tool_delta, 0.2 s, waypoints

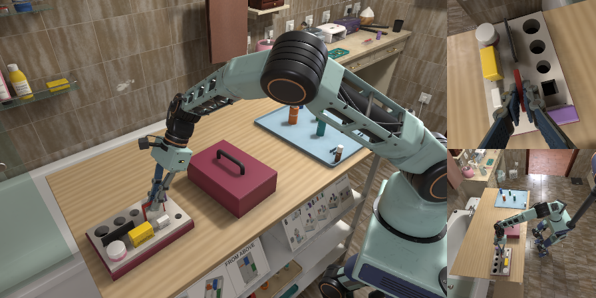R -209 617 590, -38 86 -34, -66 1 75, 8. Base. Camera 706, -2 60 80, 100 3 0

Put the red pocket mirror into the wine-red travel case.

R497500505500500500492
